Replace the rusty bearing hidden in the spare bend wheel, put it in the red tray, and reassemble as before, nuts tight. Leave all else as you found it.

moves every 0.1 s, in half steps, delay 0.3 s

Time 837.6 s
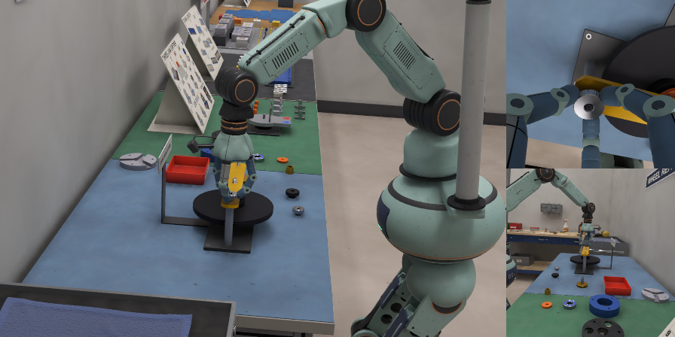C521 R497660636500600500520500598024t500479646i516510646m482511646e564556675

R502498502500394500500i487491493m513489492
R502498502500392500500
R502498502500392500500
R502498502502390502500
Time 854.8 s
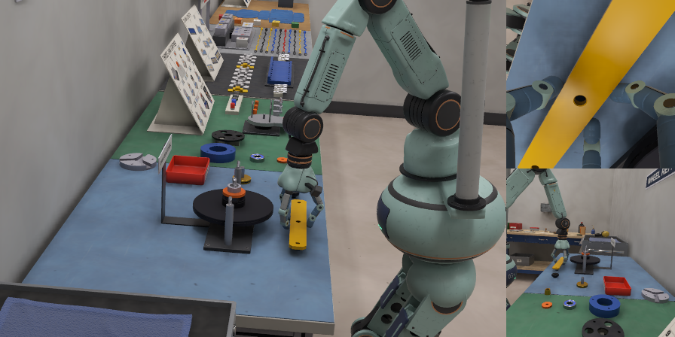C521 R538688664500600500400500506047t500461647i523516645m477515645e572547684

R500496500t500501500m495503501
R500484500
R500466500500498500500
R502448500500488500500t500501500
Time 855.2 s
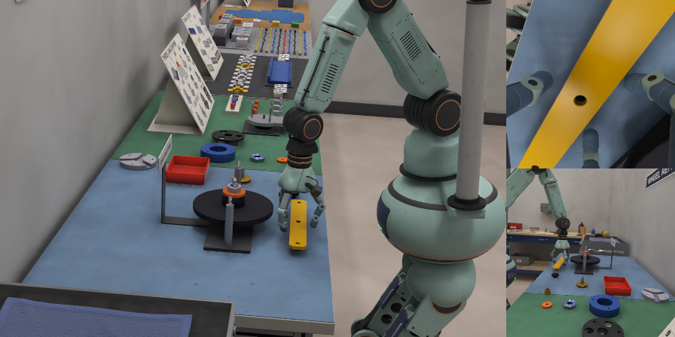C521 R538687664500600500400500506076t500452647i539523646m461523646e572547684

R498436500500478500500i499499500m501499500
R484430502502464500500t500505499i494496499m506496499
R466430502502454500500t500501500i499499500m501499500
R441432503500450500500t500507499i492496499m508496499
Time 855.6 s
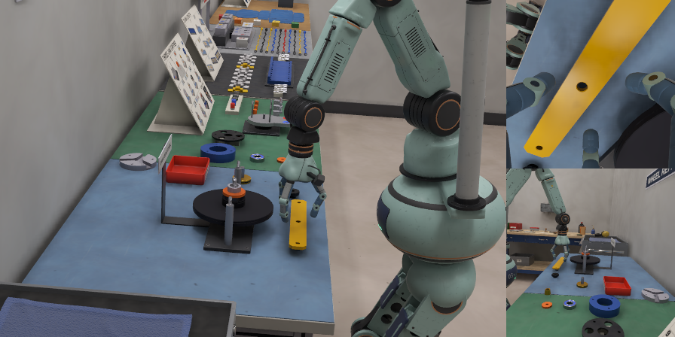C521 R538679664500600500400500500075t500454647i539523647m461523647e577543686

R423436505500450500500t500501500i500500501m500500501
R411444506502450500500m499501500
R407452505502450500500
R411466506500450500500
